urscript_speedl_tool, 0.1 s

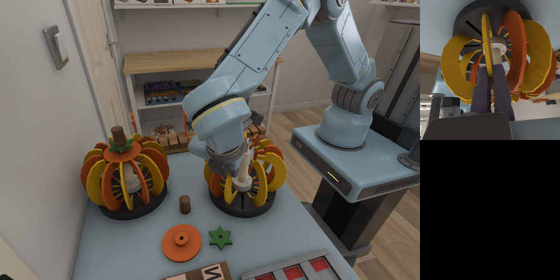R 49 325 362, 20 92 34, -86 0 51, 4. Camera 1311, 0 56 83, 100 -1 0

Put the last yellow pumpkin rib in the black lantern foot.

speedl(in_tool([0.013, 0.000, 0.029, 0.00, 0.00, 0.00]), a=5)
rq_move(255)
